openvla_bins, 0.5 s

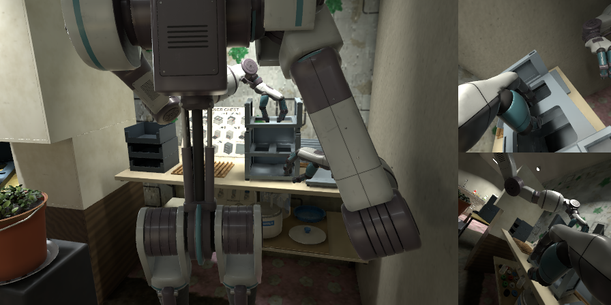R 235 83 1169, -45 62 64, -56 -75 34, 19, tips 21 38 153, 30 78 154, 6 77 154. L 198 -148 1414, 6 96 27, -99 2 16, 26, tips 22 -35 153, 30 -81 155, 5 -82 155. Base. Camera 1253, -3 -96 -27

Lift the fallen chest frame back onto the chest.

128 128 128 128 128 128 39 128 128 128 128 128 128 128 128 128 127 135 128 126 131 130 24 128 128 128 128 128 128 128 128 128 128 128 128
